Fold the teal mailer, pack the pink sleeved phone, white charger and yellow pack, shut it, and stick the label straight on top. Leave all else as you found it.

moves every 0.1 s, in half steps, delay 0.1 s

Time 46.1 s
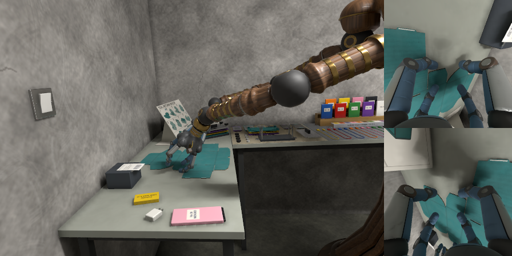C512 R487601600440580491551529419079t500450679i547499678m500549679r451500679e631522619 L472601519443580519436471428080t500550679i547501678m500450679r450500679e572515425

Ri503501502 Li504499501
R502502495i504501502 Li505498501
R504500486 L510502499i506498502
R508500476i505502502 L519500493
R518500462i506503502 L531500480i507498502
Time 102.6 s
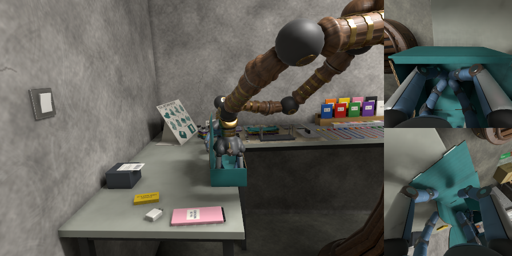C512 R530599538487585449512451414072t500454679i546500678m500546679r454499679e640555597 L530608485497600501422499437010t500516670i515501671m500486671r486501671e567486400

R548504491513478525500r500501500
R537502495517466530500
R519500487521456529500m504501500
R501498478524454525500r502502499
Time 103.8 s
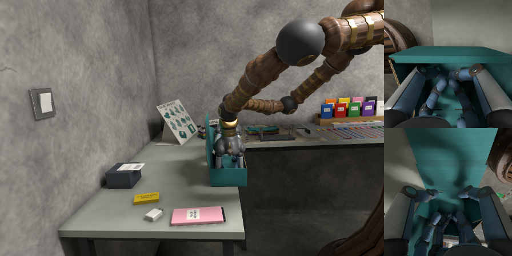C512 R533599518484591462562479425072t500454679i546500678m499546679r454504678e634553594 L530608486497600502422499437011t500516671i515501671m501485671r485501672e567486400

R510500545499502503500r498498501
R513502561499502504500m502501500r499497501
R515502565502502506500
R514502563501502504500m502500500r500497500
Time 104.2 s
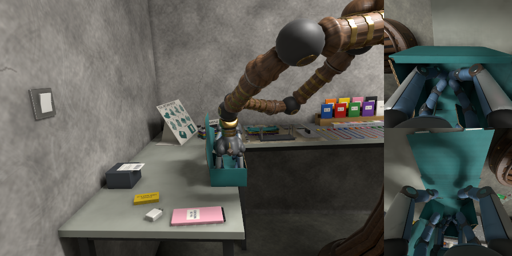C512 R535599528482591462562480424073t500454679i546500678m499546679r453501679e639554598 L530608486497600502422499437011t500516671i515501671m501485671r485501672e567487400

R509500543501502502500r501499500
R502500518m500499500
Rr502500500
R499500498
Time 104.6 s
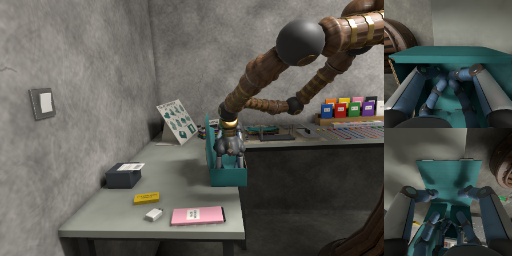C512 R536599536480590462561482423073t500454679i546500678m500546679r453500679e646555601 L530608486497600502422499437011t500516671i515501671m501485671r485501672e567487400

hold
hold
hold
R497502499
hold
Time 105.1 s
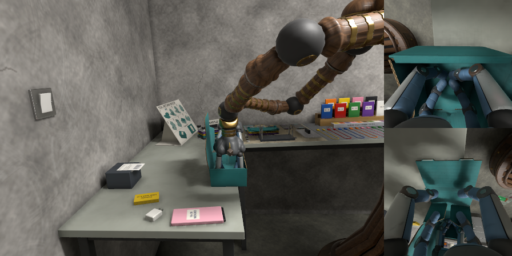C512 R536599536480590462561482423072t500454679i546500678m500546679r455500679e645555601 L530608486497600502422499437011t500516671i515501671m501485671r485501672e567487400

hold
R495500474
R491500450499500498500e472494487
R488500443
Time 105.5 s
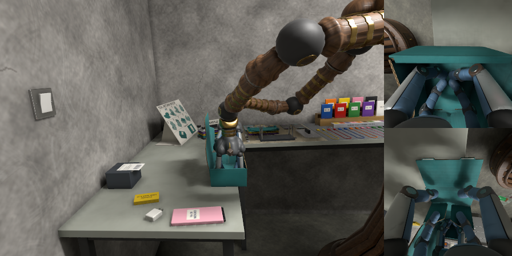C512 R536599534480590462561482423072t500454679i546500678m500545679r455500679e644555600 L530608486497600502422499437011t500516671i515501671m501485671r485501672e567487400

R484500444501498496500
R484500444501496496500r499501499
R484500448499498496500
R490500465m500502500r498501500 Lm499491506
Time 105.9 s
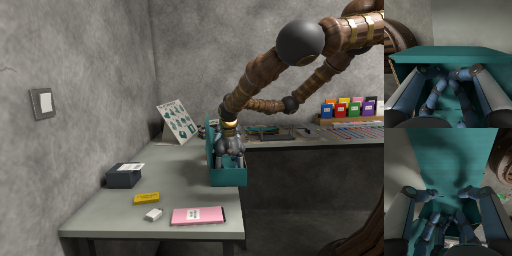C512 R532599521484591462562479424071t500454679i546500678m500545679r456500678e634553594 L530608486497600502422499437011t500516671i515501671m501485671r485501672e567487400

R495500485499500498500r497500501
R500500500500500500500
R502502512
R509502531501500502500
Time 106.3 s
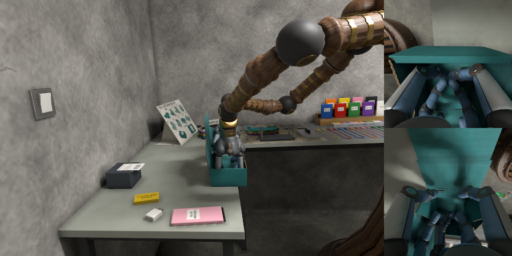C512 R531599518485591461561478424072t500454679i546500678m499546679r454501679e633552594 L530608486497600502422499437011t500516671i515501671m501485671r485501672e567487400

R514500546501500504500
R514502552501502504500r499499500
R514502552501502504500m502500500
R514502552501502504500r499499500e531502523
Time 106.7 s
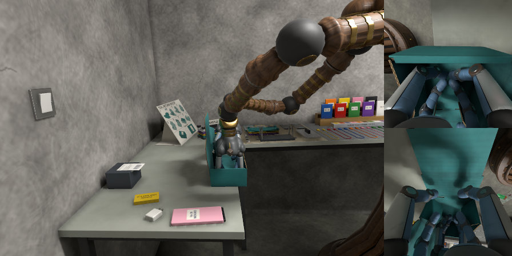C512 R534599528481591462561480423073t500454679i546500678m499546679r454500679e641555598 L531607486497600502422499437011t500516671i515501671m501485671r485501672e567487400

R513500548r501500500
R508500529501500502500
R503500508m499500500
hold
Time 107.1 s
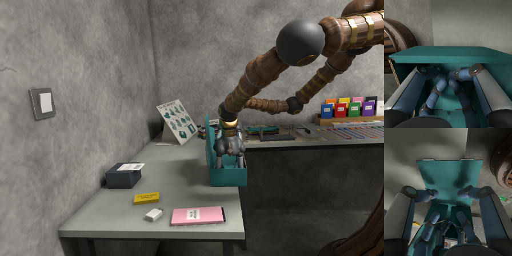C512 R536599536479590462561482423073t500454679i546500678m501546679r454500679e646555601 L531607486497600502422499437011t500516671i515501671m501485671r485501672e567487400

Lm499490506
hold
hold
hold
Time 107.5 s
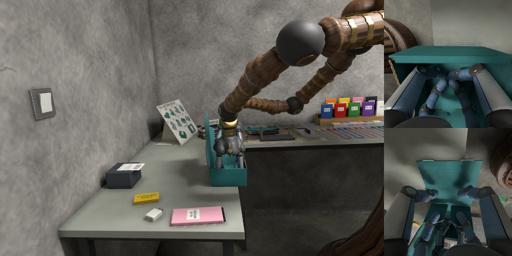C512 R536599536479590463561482423073t500454679i546500678m500546679r454500679e645555601 L531607486497600502422499437011t500516671i515501671m501485671r485501672e567487400

Re493482515
Re489464534
Re486456539
Re486454537
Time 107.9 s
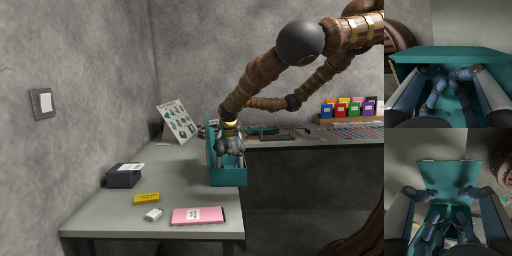C512 R536599536479591463561482423073t500454679i546500678m500546679r454500679e645551605 L531607486497600502422499437011t500516671i515501671m501485671r485501672e567487400

Re485452535
Re482448534
Re482446532
Re481446530
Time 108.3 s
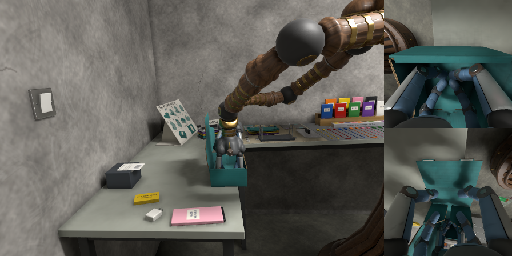C512 R536599536479591463561483423073t500454679i546500678m500546679r454500679e641537615 L531607486497600502422499437011t500516671i515501671m501485671r485501672e567486400

Re480446526
Re478446523
Re478444521
Re477442519
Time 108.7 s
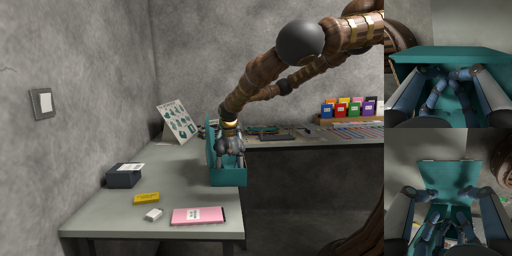C512 R536599536479591463561482423073t500454679i546500678m500546679r454500679e638528619 L531607486497600502422499437011t500516671i515501671m501485671r485501672e567486400

Re476442515
Re477442512
Re475442509
Re474444505
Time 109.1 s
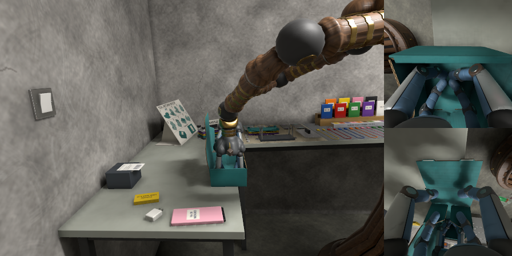C512 R536599536479590463561482423073t500454679i546500678m500546679r454500679e633515623 L531607486497600502422499437011t500516671i515501671m501485671r485501672e567487400

Re475448502
hold
hold
hold
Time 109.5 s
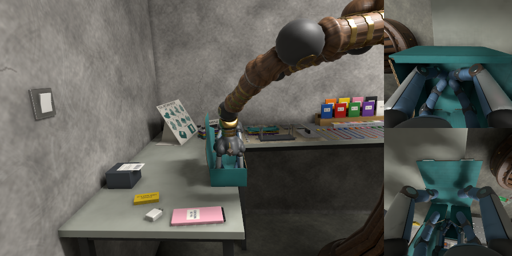C512 R536599536479590463561482423073t500454679i546500678m500546679r454500679e629505624 L531607486497600502422499437011t500516671i515501671m501485671r485501672e567486400

R525492529489514506500t500502500i499500500m500498500r502500500e544480535
R550486558477526512500t500507500i494500500m500493500r507500500e602488566
R563486569471532514500t500512500i489500500m500488500r512500500e643524568
R561496565471534514500t500512500i489500500m500488500r512500500e652548550
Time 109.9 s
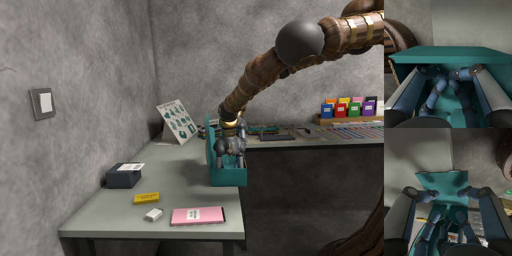C512 R545597546466583456549476417059t500461679i541500679m500540679r460500679e648505636 L531607486497600502422499437011t500516671i515501671m501485671r485501672e567487400

R553514560473534514500t500505500i490500500m500494500r506500500
R548530551474534511500t500504500i495500500m500495500r505500500
R542542547476536511500t500502499i499500499m500497499r503500499
R539548544478536510500t500507497i493500496m500490496r510500496
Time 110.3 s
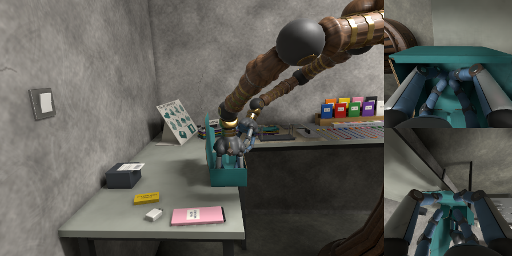C512 R554600557449571452532464412045t500468679i532500679m500533679r468500679e672515639 L531607486497600502422499437011t500516671i515501671m501485671r485501672e567487400

R531556527480528509500t500501500i499500500m500499500r501500500
R520562510484520508500t500499501m500501501
R509566495487514507500
R502566482491508505500
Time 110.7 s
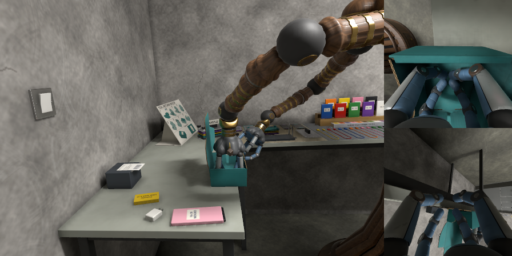C512 R559613562435560454518453414040t500470678i531500678m500530678r470500679e694532633 L531607486497600502422499437011t500516671i515501671m501485671r485502672e567487400

R498548465495504504500
R495526455
R496512470
hold
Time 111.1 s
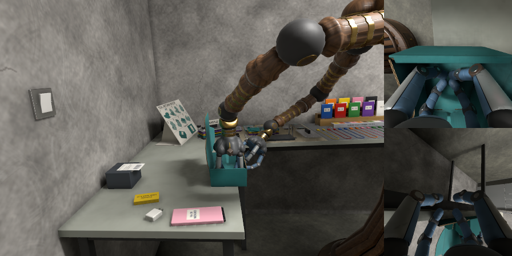C512 R558622555432557454517450415041t500470679i531500678m500530679r470500679e695544625 L531607486497600502422499437011t500516671i515501671m501485671r485501672e567487400

hold
hold
R502468489496498501500e506496504
R503440480494494502500e507484513
R501446485501484502500e474452535
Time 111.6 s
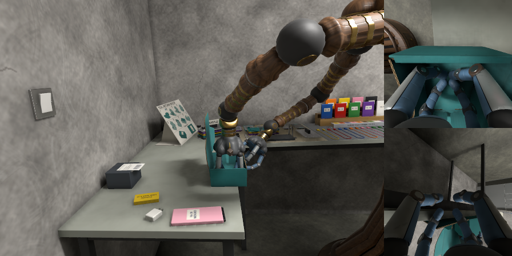C512 R559619554432556453517449416041t500470679i531500678m500530679r470500679e696544625 L531607486497600502422499437011t500516671i515501671m501485671r485501672e567487400

R497464491505474502500e441428549
R494472496508468504500e443440537
R492474496510462505500e467486508
R492474496511458507500e482522485
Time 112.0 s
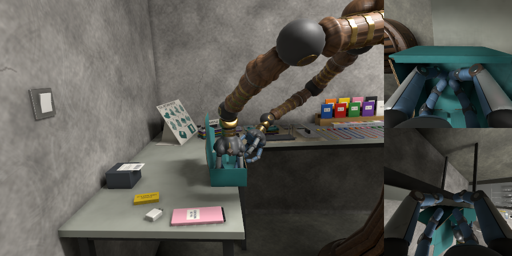C512 R559610552440556443532452418041t500470679i531500678m500530679r470499679e689532633 L531607486497600502422499437011t500516671i515501671m501485671r485501672e567487400

R490474495510452505500t500498500i501500500m500501500r498502500e465524485
R478474497508446504500e426506490
R467476497504442501500t500495500i504500500m500505500r494501500e394494489
R456478496501444497500i504500500r493501500e375486483
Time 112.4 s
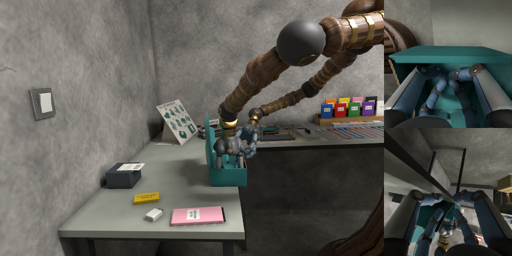C512 R556603551465559427565459436044t500468679i532500678m500531679r469501679e674535630 L531607486497600502422499437011t500516671i515501671m501485671r485502672e567487400

R447482493501456496500r493500500e370482476
R434486494502474495500r494500500e384480471
R430492487502490493500t500496500i505500500m500505500r492500500e402482469
R443494471500502487500t500493500i508500500m500507500r489500500e425486474
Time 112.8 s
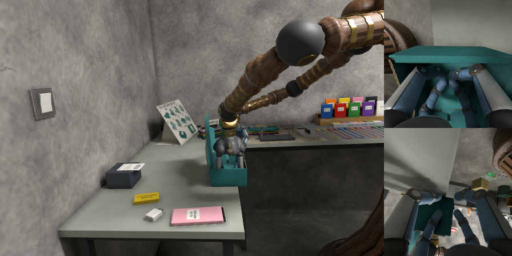C512 R544600550488560421579457456052t500464679i535500678m500536679r463501678e649531624 L531607486497600502422499437011t500516671i515501671m501485671r485501672e567486400

R464488453498510482500t500496500i505500500m500505500r492500501e450490479
R485480440495516480500t500495500i506500500m500506500r490500501e471490491
R494472430498516484500
R497468427506510487500t500497500
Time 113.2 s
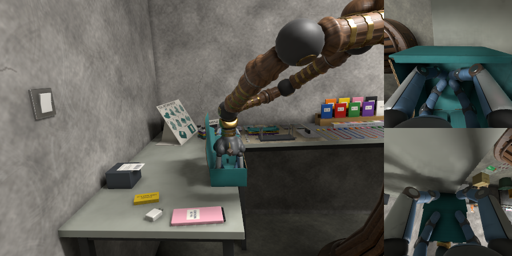C512 R537596539490559420569446452066t500457679i543500678m500543679r455500678e642528622 L531607486497600502422499437011t500516671i515501671m501485671r485501672e567486400

R495468425510504492500e461462497
R492474435514500497500r492503502e454454497
R494482447516500498500m498504501e456456495
R495490444515500499500m495508503r488506505e455462488
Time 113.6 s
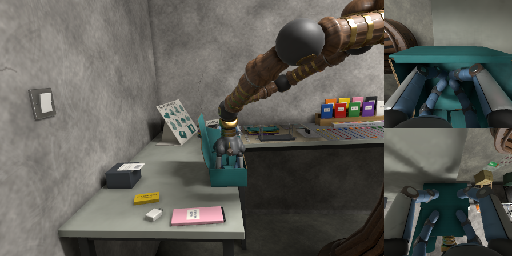C512 R536591528490566425564447445063t500455679i545500678m507538676r460494675e634518623 L530607486497600501422499437011t500516671i515501671m501485671r485502672e567486400

R495494444513498500500m494511505r486506506
R499500460m493514505r484507506
Rm492515506r483508506
Rm492512504r488509504
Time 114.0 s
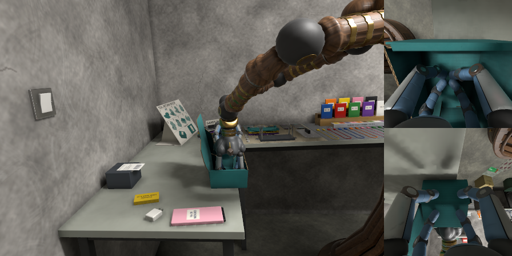C512 R536589520491571430564450442068t500455679i545500678m502543678r452498679e629514621 L531607486498600502422499437012t500516671i517501672m501485672r485501672e567486400

Rm494509503r495506502
Rr507500498
Rm498504501r511496497
Rm500501500
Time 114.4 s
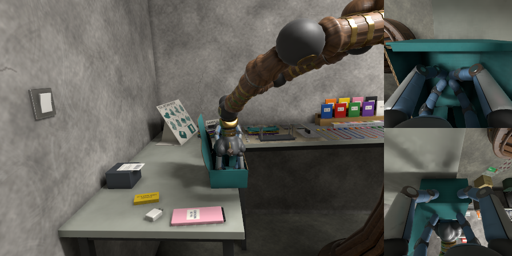C512 R536589520491570430564450442076t500455679i545500678m496550681r448503681e629514621 L531607486498600502422499437012t500516671i517501672m501485672r485500672e567487400

Rm501500500r505498499 L507538495
R497504492m502499499 L507538489i509499506
R495504485m503498500 L505538483
R493502481502500499500m503497499 L504538475t500510507r491500505
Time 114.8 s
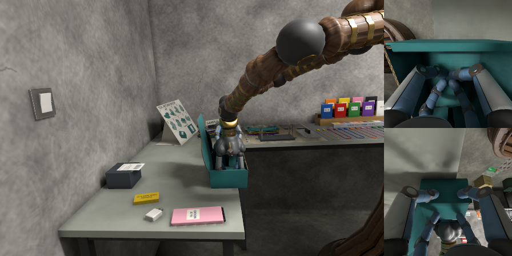C512 R535589519491570430564450442075t500455679i545500678m497550680r456500679e628514620 L531607485498600502422499437012t500516671i517501672m501484672r484500672e567487399

R495502480504498499500m502496499 L504538471m499491506r490500505
R496508482518498498500 L505538473t500511507i510500506m500491506
R498514482537500495500m501497499e435416479 Lt500512507i511501506m501491506r491501505
R498514482545500495500m500498500r498500501e420396465 Lm502490506r491501505
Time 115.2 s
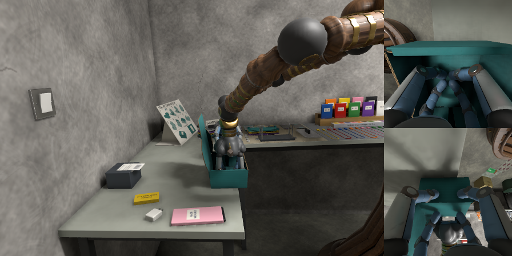C512 R535590517493574433564452440072t500455679i545500678m500546679r456500678e624511619 L531607485498600503422500438013t500515671i516499672m498482672r482499673e567487397

R498514482547498496500m500499500e418404449 Lt500512507i511501506
R498518484547500494500r498499501e419418433
R498522488545500495500e425428425 Lr492501505
R499528490543500495500e427446413
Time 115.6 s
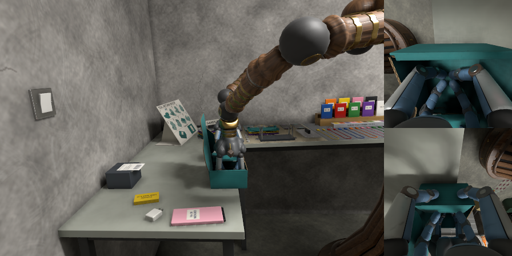C512 R535594513496594465563475426070t500455679i545499678m500545679r455501679e603487604 L531607482497600503422500437015t500516672i517500672m499482672r481499673e567486396

R499530490540500494500
R497520492528500496500r500498500
R497508499 Lm501491506
hold
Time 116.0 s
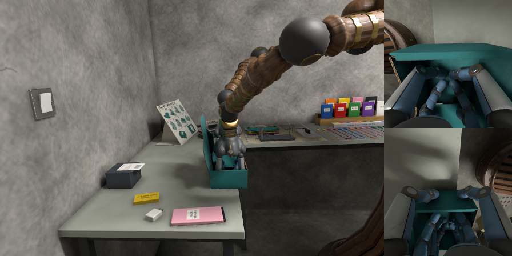C512 R534599513498599488562492422070t500455679i545499678m500545679r454501679e595481593 L531607482497600503422500437015t500516672i517500672m499482672r481499673e567486397

L506540492
Rt500502500i499501500r501498499
R499502503497500499500t500505500i496501500 L506540487e501520504
Rr501499499 L505540483e501520504
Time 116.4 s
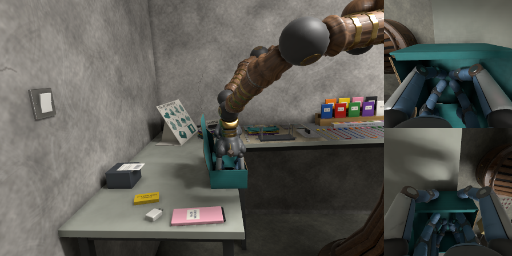C512 R534599513498599488563492422069t500457679i545500678m499545679r454501679e595482593 L531607482497600503422500437015t500516672i517500672m499482673r481499673e567486397

R499502504496500499500t500505500i496500500 L505540479
R498502505t500505500i496500500r500499500 L504540475
R498502505496500499500t500505500i496500500
R497500503496500499500t500505500i496500500
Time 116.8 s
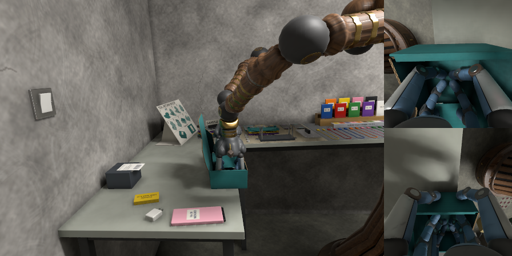C512 R534599514498599486563490423064t500462679i540500678m499546679r454502679e596482594 L531607482498600503422500438015t500516672i517499672m498481673r480499673e567486396

R498500505496500499500t500505500i496500500 Lt500511506r494502504
R498500505496500501500t500501500i496500501 Li509501505m503493505
R499502503496500501500t500499500i496500501 Lt500510506r495502504
R499502503496500499500i495500500 Lt500508505i507501504m503496504r497503503
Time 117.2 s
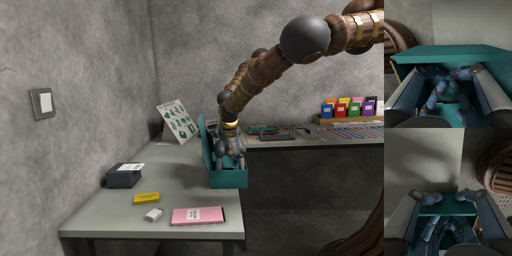C512 R534599515498598483563488424060t500467679i536500679m499547679r454502679e597484597 L531607482497600504422500438017t500517672i518499673m497480673r479497674e567486395

R497502503494500500500i494500500 Li506501504r498503503
R498502505494500500500i494500500
R498500505t500505498i494500497m501493498r506498498
R497500503496500499500t500506498i493500496m501490497r508498498
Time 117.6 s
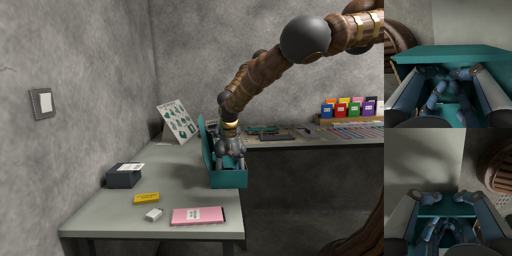C512 R534600515498598479564485425062t500465679i531500680m499547679r454502679e599485599 L531607482497600504422500438017t500517672i518499673m497480673r479497674e567486395

R497500503496500499500t500505498
R499500503496502499500t500504498i494500497m501492497r507498498 Li507501504r497503503
Rt500504499i494500498m501492498r507498498 Lm503495504
R498500501498500501500t500504499i493500498m501492498r507498498
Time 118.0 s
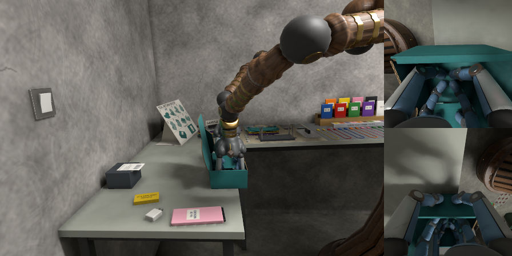C512 R534600516498597476564483425049t500472677i526500677m499540677r460502678e600487601 L531607482497600504422500438017t500517672i518499673m497480673r479497674e567486395

R497504499502500499500t500503499i493501497m501492498r507498498 Lt500509505
R497506499508500499500t500504498i491501496m501491497r508499497
R498510494518500498500t500505499i491501496m501491497r508499497e471480459
R497512492524502496500t500504499i491501496m501491497r508499497e464476447
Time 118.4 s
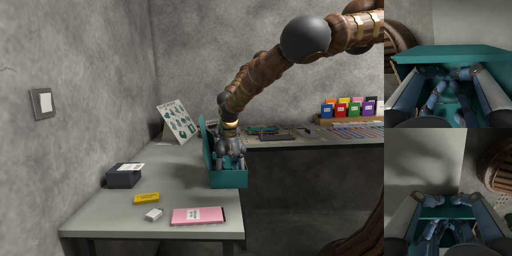C512 R534600516498598480564486425037t500477675i520499675m499533676r467501675e598485597 L531607482497600504422500438017t500517672i518499673m497480673r479497674e567486395

R497514492523502498500t500504499i491501496m501492497r507499498e466482446
R498518494518500498500t500504498i490502495m502492497r507498497e473492454 Lt500508505
R499520496514500497500t500504498i489503495m503491497r508496497e481502464 Lm503496504
R499524496510500499500t500505497i488503494m505490496r509495496e486512473
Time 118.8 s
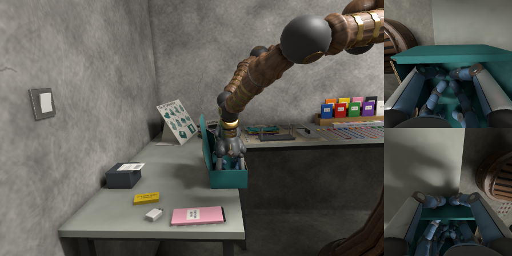C512 R534601516499600495564497423032t500479674i519498674m496531675r469504674e592481589 L531607482497600504422500438017t500517672i518499673m497481673r479498674e567486395

R499528496508500499500i488502494m504489496r510496496
R501528496508500497500t500506498i487502494m505488495r511495496
R501528496t500506498i487503493m506487494r512494495
hold
